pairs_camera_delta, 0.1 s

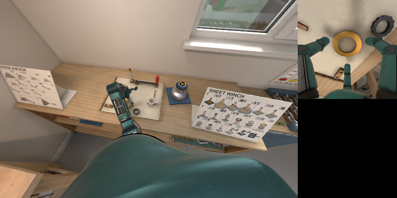R -172 20 766, 1 57 82, -18 81 -56, 94, tips 0 -55 153, 48 27 153, -48 28 152. Base. Camera 704, 0 -56 -83

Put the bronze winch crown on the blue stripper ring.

position x=-1 y=+3 z=+3 rotation rx=+0.0 ry=-0.3 rz=-0.1 grip=+1 thumb thumb_x=+0 thumb_y=+0 thumb_z=+0 index index_x=+0 index_y=+0 index_z=+0 middle middle_x=+0 middle_y=+0 middle_z=+0 | base forward=+0 left=+0 turn_left=+0.0
